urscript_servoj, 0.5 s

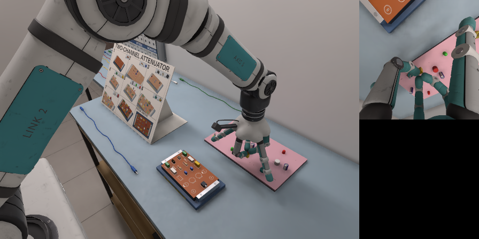R joints 4 41 91 0 47 -3, 648 -36 865, 1 0 -100, 100 -2 1, 7, tips 0 -11 133, 108 -35 134, 7 10 133, -7 9 133, -104 -34 137. Torso joints 653. Base. Camera 195 -317 1403, 47 64 -61, 77 -63 -7
servoj([0.0635, 0.7137, 1.5959, 0.0031, 0.8249, -0.0506])
rq_move(243)
set_thumb([0.000, -0.011, 0.133])
set_index([0.108, -0.035, 0.134])
set_middle([0.007, 0.010, 0.133])
set_ring([-0.007, 0.009, 0.133])
set_little([-0.104, -0.034, 0.137])
set_torso([0.653])
set_base([0.000, 0.000, 0.0000])

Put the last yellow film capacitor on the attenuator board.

servoj([0.0008, 0.5206, 1.8981, 0.0025, 0.7279, 0.0038])
rq_move(249)
set_thumb([0.000, -0.009, 0.132])
set_index([0.109, -0.036, 0.133])
set_middle([0.006, 0.009, 0.132])
set_ring([-0.006, 0.007, 0.132])
set_little([-0.108, -0.036, 0.133])
set_base([0.000, 0.000, 0.0001])
